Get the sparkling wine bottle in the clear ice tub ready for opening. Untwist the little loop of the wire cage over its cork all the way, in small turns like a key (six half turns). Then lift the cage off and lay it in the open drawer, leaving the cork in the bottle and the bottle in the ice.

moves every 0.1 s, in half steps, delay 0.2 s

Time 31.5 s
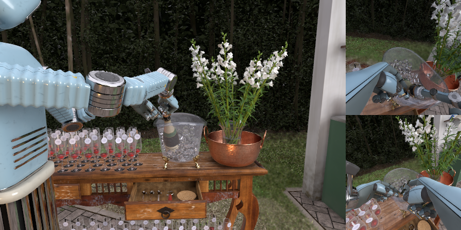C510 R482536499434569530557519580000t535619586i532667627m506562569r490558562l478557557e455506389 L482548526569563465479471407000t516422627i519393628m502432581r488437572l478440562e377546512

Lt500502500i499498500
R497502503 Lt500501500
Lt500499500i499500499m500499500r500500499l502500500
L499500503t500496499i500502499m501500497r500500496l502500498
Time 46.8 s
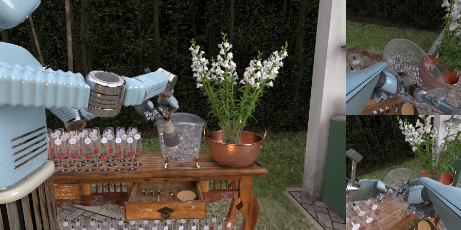C510 R481536499434569530557519580000t535619586i532667627m506562569r490558562l478557557e455506389 L482549526566556451481449416000t518416625i518405626m506430573r491436559l478438551e380545513

L501504504467502507500
L501502502480500505500
R497504503 L500502500492500503500
hold
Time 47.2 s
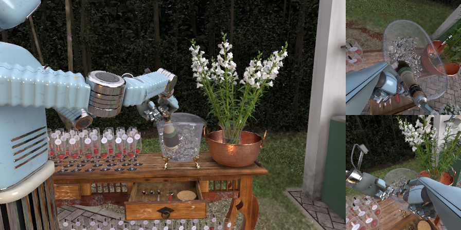C510 R482536499434569530557519580000t535619586i532667628m506562569r490558562l478557557e455506389 L482549527562542434484425436000t518416625i518405626m506430573r490435558l478438551e387543514

hold
Lt500483491i504523491m501501497
Lt500495498i501507498m500501499
Ri500503497 Lt500501500i500499500
L500500500t500503500i499497500
Lt499508501i499495500m500500499r500500501l500500501
R497504503 Lt497511501i498493500m501500502r500499504l500500504
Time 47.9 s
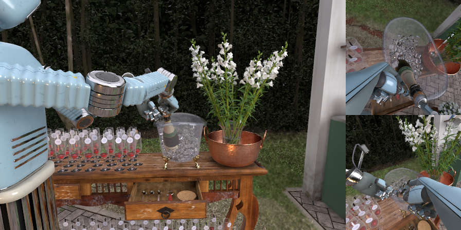C510 R482536499434569530556519580000t535619586i532667627m506562569r490558562l478557557e455506389 L482549527562542433485423438000t519417625i518403627m506430574r490435558l478438551e388543514

Ri500502499 L501500502502500499500i498494500r500502508l501500505
Ri500503499 L498500501508498497500t498504500r500501505l502501508
L496500499516498497500i500499500m500499503r500502508
R497506503i499502500 L496498499528500495500t500499500r500500506l501500503
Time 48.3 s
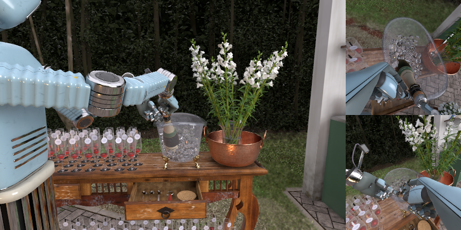C510 R482536499434569530556519580000t535619586i532667626m506562569r490558562l478557557e455506389 L482549527562542434484424437000t517426626i517396627m507430575r490435562l478438554e388543514

Ri499502499 L496496499539500491500m500499503r500501505l501500502
L495496498553498488500m500500502r500500503l501500502
L494496496563498487500m500500502
L496498493567500486500
